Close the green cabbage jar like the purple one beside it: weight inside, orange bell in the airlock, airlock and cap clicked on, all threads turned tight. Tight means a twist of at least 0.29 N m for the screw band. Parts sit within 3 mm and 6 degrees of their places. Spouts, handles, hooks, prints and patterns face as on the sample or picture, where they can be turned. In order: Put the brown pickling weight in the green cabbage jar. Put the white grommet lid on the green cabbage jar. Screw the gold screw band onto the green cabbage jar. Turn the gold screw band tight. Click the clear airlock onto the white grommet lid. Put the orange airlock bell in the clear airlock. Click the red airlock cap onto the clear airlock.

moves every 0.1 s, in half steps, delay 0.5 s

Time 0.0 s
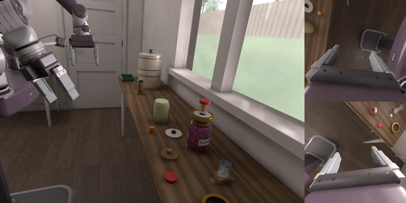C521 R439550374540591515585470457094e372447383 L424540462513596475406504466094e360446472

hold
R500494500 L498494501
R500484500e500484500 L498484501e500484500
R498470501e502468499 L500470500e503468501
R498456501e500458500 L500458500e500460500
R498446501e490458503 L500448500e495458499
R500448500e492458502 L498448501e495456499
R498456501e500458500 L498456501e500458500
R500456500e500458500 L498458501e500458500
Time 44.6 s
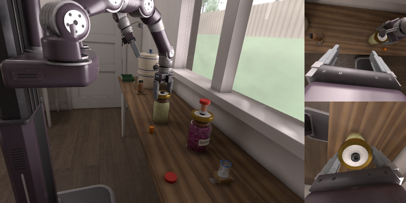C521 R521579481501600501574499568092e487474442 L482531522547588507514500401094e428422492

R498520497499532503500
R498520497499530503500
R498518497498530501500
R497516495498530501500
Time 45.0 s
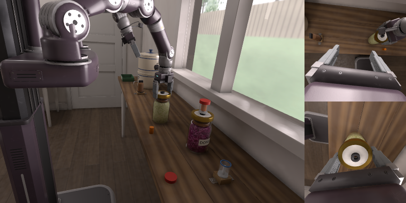C521 R521579481501600501580499560092e487475443 L482531521547588507514500401094e428422492

R497518495498522501500
R497518495498514501500
R497520495499512503500
R502500499500498500500
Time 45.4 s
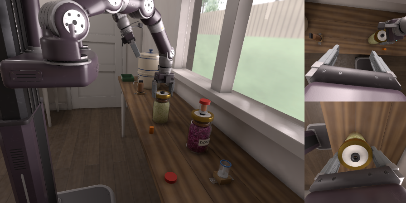C521 R521580481500600501591499541092e488475443 L482531521547588507514500401094e428422492

hold
hold
hold
hold
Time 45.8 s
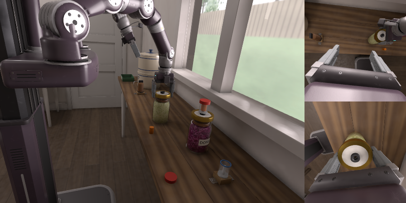C521 R521580482501600501596499527092e487476443 L482531521547588507514500401094e428422492

R499498498500500500500
hold
hold
hold
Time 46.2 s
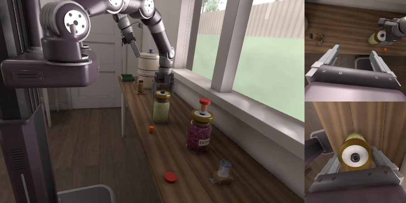C521 R521580482500600501596500527091e487475443 L482531522546588507514500401094e428422492

hold
hold
hold
hold
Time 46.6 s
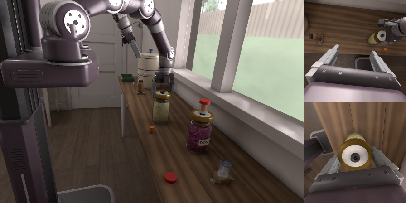C521 R521580482500600501596499527091e487475443 L482531522546588507514500401094e428422492

R498498497500500500510
hold
R499496498
R499482498500498500500
R501466497
R498448492502502499500
R496438481502506499500
R496448446504514500500
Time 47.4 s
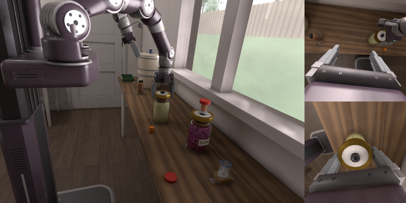C521 R521580482500600501596499527094e487475443 L482531522546588507514500401094e428422492

R497464413509522499500
R501482395511528498500
R507494391510532497496
R512500395510534497500
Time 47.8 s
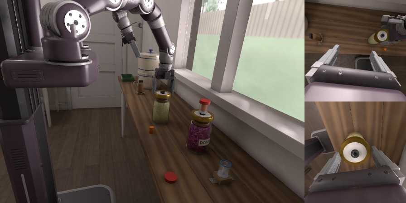C521 R521573481501600501596499527094e486470441 L482531522546588507514500401094e428422492

R516504402510536497491
R519506407510536497500
R521508411510536497496
R524508416509536495500
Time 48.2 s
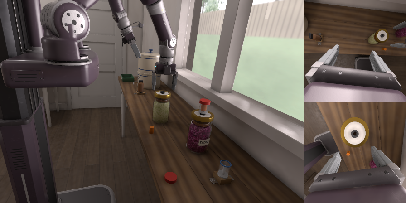C521 R521565466503600507599496513094e486456430 L482531522547588506514500401094e428422492

R528510418509536495496
R529512420509536495500
R533512422509536495496
R534514424509534495500
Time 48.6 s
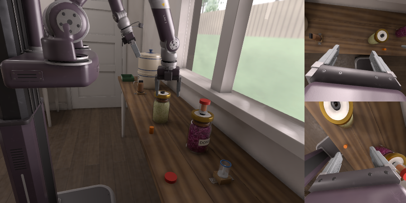C521 R525566445508599514599494486085e488450417 L482531522546588506514500401094e428422492

R538514426510534494496
R543516423509536492500
R546516424509536492497
R550518424509536492500
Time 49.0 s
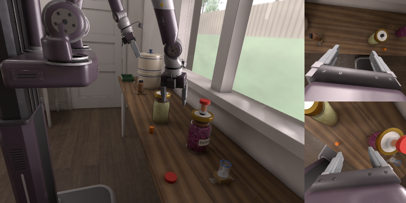C521 R531568427516597519591493460077e489451405 L482531521546588506514500401094e428422492

R556520422509536492496
R561524422509534492500
R567528421509534492500
R572534422508532490500
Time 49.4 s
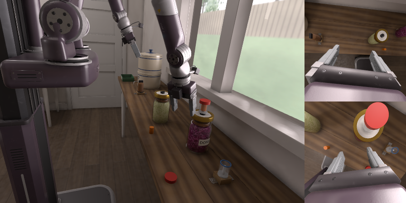C521 R539572411525595521577494437069e489457394 L482531521546588507514500401094e428422492

R574538428508530490500
R570544438508524490500
R560550448507518491500
R539546468503512494500
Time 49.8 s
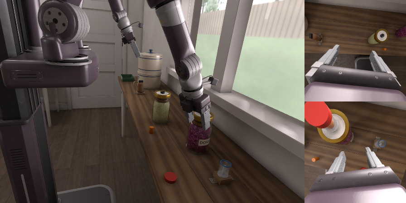C521 R551576394535592520558496419062e492466384 L482531521547588507514500401094e428422492

R520536486
R508518498
hold
R500498500
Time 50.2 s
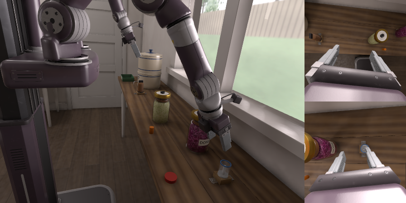C521 R566585379544588518539500408062e499479376 L482531521547588507514500401094e428422492

hold
hold
hold
hold
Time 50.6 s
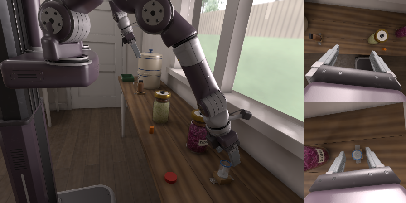C521 R572593374546587518535501406062e502489373 L482531521546588507514500401094e428422492

hold
R498498504
hold
R497498502
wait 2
R496510498
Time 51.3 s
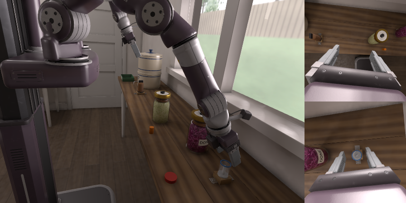C521 R572593374547587517534500406062e502489373 L482531521546588507514500401094e428422492

R494524494
R497534495498500501500
R498536497
R500532500500500500500
R500526500
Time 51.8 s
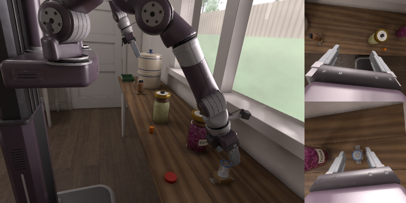C521 R572593375547587517534500406062e502489374 L482531521546588507514500401094e428422492

R498514501
hold
hold
R497496499500500500460
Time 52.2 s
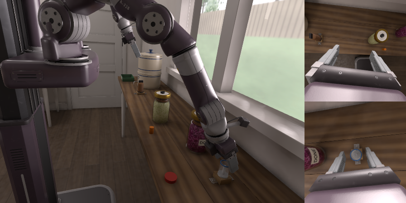C521 R572600374546587517535500406062e503495373 L482531521546588507514500401094e428422492

R497498499500500500460
R500498500500500500460
R498498501500500500490
R498498501500500500490
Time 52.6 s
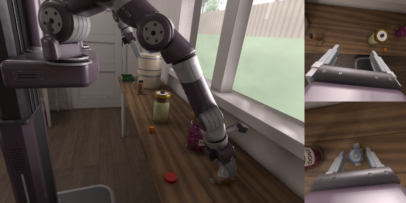C521 R572604374546587517535500406062e503499373 L482531521546588507514500401094e428422492

R498498501500500500490
hold
hold
hold
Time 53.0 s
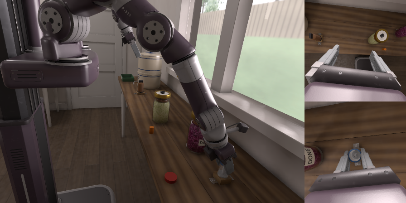C521 R572604374546587517535500406035e503499373 L482531521546588507514500401094e428422492

hold
R499482498
R497464499
R497446502
R494432506
R484414516500496500500
R472404528500492500500
R463404543501488502500
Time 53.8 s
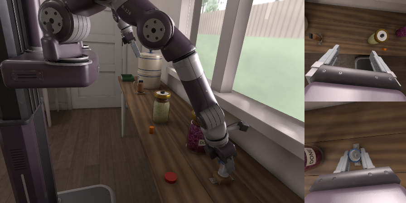C521 R572601374546587517535500406035e503498373 L482531521546588507514500401094e428422492

R454412555501486502500
R448424566501484502500e453430530
R444430575501480502500
R444440582501476502500
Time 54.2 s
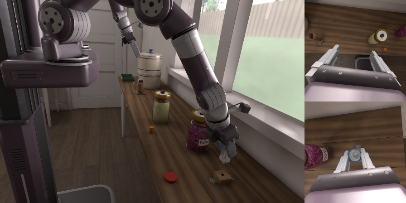C521 R570586376546587517536500407035e501484374 L482531521546588507514500401094e428422492

R443448587501474502500
R443456592501472502500
R443462596501470502500
R446470597501468502500
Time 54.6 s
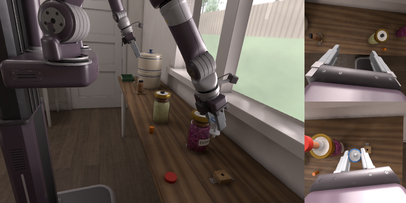C521 R561568388544587522545500411035e492466380 L482531521546588507514500401094e428422492

R446476602502468499500
R448482605502468499500
R451486606503466501500
R456492605501466502500
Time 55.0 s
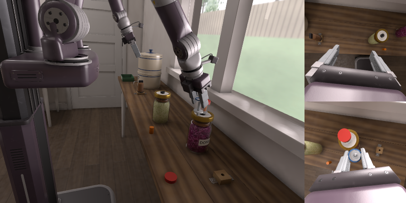C521 R549557407539587530561500421035e482455387 L482531521546588507514500401094e428422492

R458496606501466502500
R459500608503468501500
R464506608503470501500
R471510603502472499500
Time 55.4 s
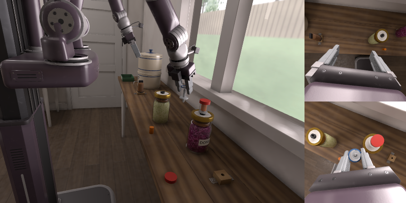C521 R538553429531587538578499437035e476450395 L482531521546588507514500401094e428422492

R474512594502476499500
R482510569503484501500
R491506543503490501500
R494502522502494499500
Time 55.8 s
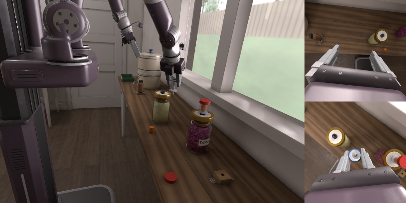C521 R530553452521587544590500457035e477450404 L482531521546588507514500401094e428422492

R496500509
hold
R498498501
hold
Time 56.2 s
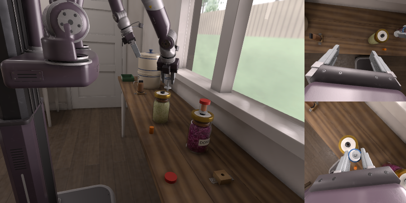C521 R526556470514587547596500471035e479454415 L482531522546588507514500401094e428422492

hold
hold
hold
hold
